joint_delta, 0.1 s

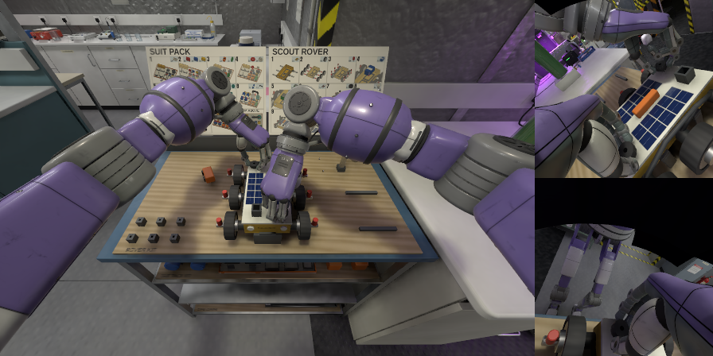R joints 103 25 -80 85 115 -95 -91, 428 -35 960, 1 0 -100, -89 47 -1, 21, tips 15 28 125, 24 65 125, 7 64 125, -10 41 66. L joints 101 11 -60 41 97 -91 -81, 596 39 958, 0 1 -100, 31 95 1, 20, tips 17 -29 125, 24 -64 125, 6 -63 125, -10 -43 56. Torso joints 436. Base. Head 0 45. Camera 166 0 1322, 71 0 -70, 0 -100 0

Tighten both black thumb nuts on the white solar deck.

R494551502556495592624491t501510497i499497498m499497498r500500497 L469568495643486586675503t499502500i499499500m500497500r500500500 B500500500
